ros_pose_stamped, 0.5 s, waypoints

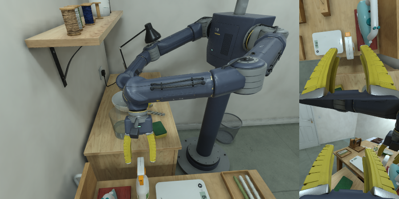R 621 194 228, -43 90 0, 90 43 0, 83. L 790 405 145, 14 39 -91, 94 -33 0, 62. Camera 884 729 625, -31 -77 -56, -92 39 -2
right_pose: {position: {x: 0.6209, y: 0.1936, z: 0.2280}, orientation: {x: -0.379, y: -0.599, z: -0.378, w: 0.595}}
right_gripper: {position: 0.0828}
left_pose: {position: {x: 0.7904, y: 0.4049, z: 0.1449}, orientation: {x: -0.798, y: -0.563, z: -0.175, w: 0.124}}
left_gripper: {position: 0.0622}

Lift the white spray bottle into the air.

right_gripper: {position: 0.0824}
left_pose: {position: {x: 0.7936, y: 0.4135, z: 0.1143}, orientation: {x: -0.799, y: -0.561, z: -0.180, w: 0.124}}
left_gripper: {position: 0.0615}
